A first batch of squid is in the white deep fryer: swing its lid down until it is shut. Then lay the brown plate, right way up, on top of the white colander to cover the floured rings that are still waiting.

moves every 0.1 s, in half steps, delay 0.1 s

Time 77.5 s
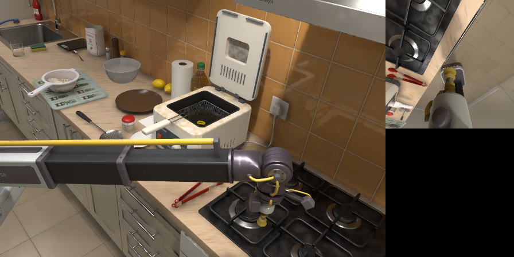C534 R554666385500600500497500400040e530623389

hold
R498494518496494499500
R493486544492488500500
R488478571486480499500
R484474589482474498500
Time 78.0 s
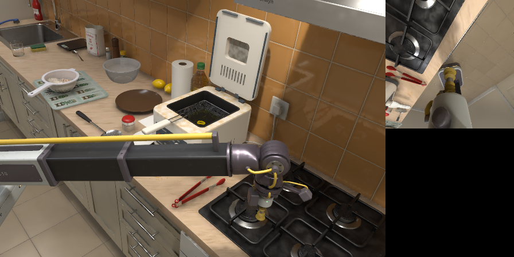C534 R553664392500600495505495400040e529621398

R482472600480470498500
R479470606478470500500
R477470607478468500500
R474470609478468500500
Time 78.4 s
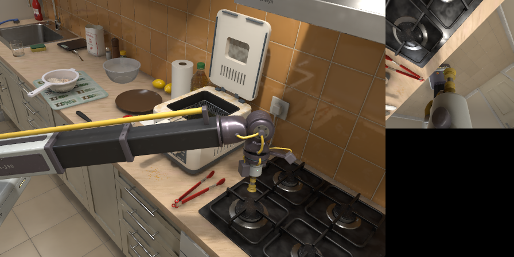C534 R548657416505598478529478407040e523617423

R473470607480470500500
R473470607480470500500
R470470608480470500500
R471472606480470500500
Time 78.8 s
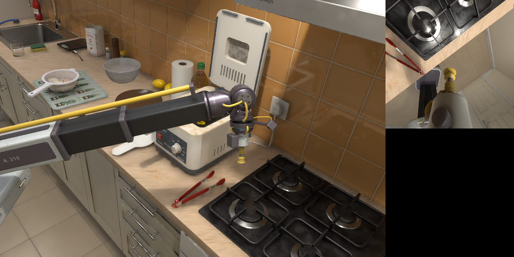C534 R543652435510594467545466417040e514613448

R469472604480470500500
R469472606480470500500
R466472608480470498500
R467472606480472500500
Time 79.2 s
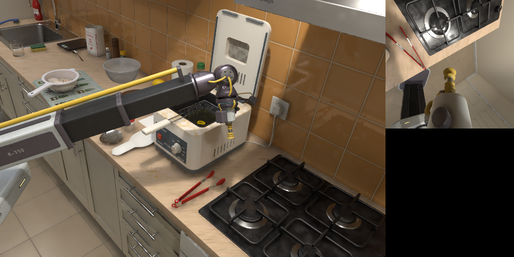C534 R537646457518588457561455434040e505610472

R467472606480472500500
R467472604480472500500
R467472606478472500500
R465472605478472500500
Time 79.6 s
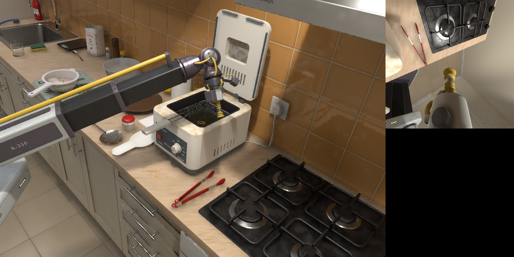C534 R530640479528581448572447455040e494609494

R467472606478474500500
R467472606478474500500
R467472606478474500500
R467472606478474500500
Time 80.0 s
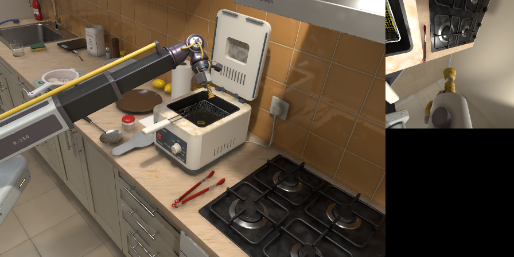C534 R523634500539572442578441478040e484607516

R469472606476476499500
R471472606476478499500
R471474606476478499500
R473472605476478497500
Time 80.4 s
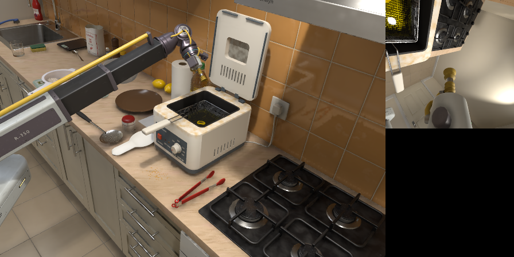C534 R516629522549561438579439502040e474607537

R475470607474478497500
R477470607472480498500
R479470608472482498500
R481468606472484498500
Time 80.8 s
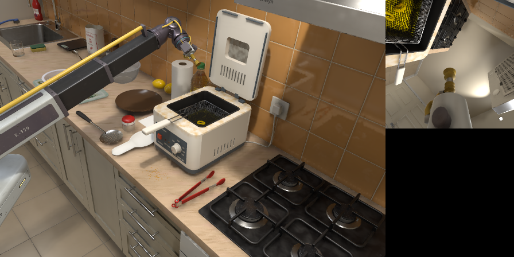C534 R511623544559548435576440525040e466607558

R485468607470484498500
R489468608468486498500
R494468611468486498500
R500466610466488497500
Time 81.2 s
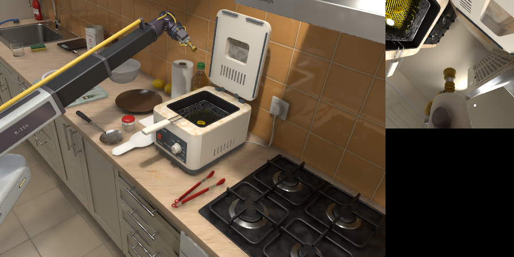C534 R509616566566533433572447545040e462607580

R509464608466492495500
R517464607464494495500
R525466599464498497500
R531468590466500497500
